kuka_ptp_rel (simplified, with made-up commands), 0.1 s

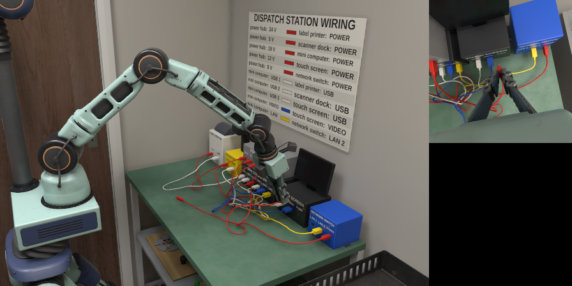R joints 22 43 -5 84 26 35 -47, 659 -231 121, 40 3 -92, 6 -100 -1, 11. Torso joints 342. Base. Camera -78 -1112 730, 45 82 -35, 88 -48 1

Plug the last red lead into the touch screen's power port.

PTP_REL {A1 -0.14, A2 2.44, A3 0.10, A4 -1.28, A5 0.29, A6 -1.46, A7 0.72}
GRIP(0.0)
